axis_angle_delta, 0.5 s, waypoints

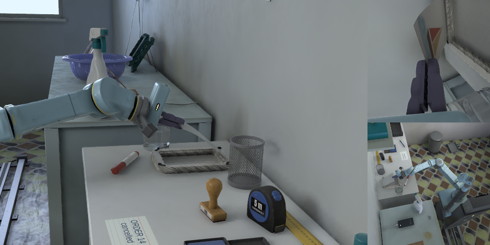R 311 706 905, 1 94 -35, 0 -35 -94, 1. Base. Camera 1372 442 1207, -93 24 -26, 25 97 3

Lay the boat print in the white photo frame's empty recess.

position: -0.1 -2.4 -4.4; rotation: -1.00 0.02 -0.02 6.9; gripper: 0.0
base: 0.0 0.0 0.0
